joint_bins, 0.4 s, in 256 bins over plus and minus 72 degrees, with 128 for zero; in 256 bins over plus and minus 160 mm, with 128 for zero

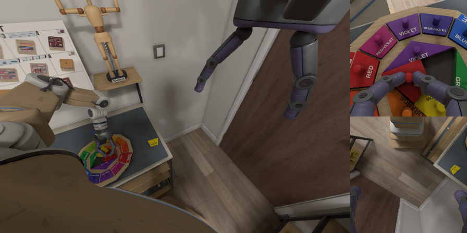R joints 151 -17 -137 55 77 99 -148, 283 24 530, 0 0 -100, 0 100 0, 126, tips 0 -74 146, 0 74 147. L joints 76 66 -124 68 -71 34 37, 164 504 50, -44 -36 -82, -63 77 0, 7, tips 0 12 145, 0 -11 146. Torso joints 600. Base. Camera 86 43 651, 61 33 -72, 48 -88 0

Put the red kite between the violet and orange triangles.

128 128 128 128 128 128 128 255 128 128 128 128 128 128 125 126 128 125 130 129 128 0 128 128 128 128 128 128 128 128 128 128
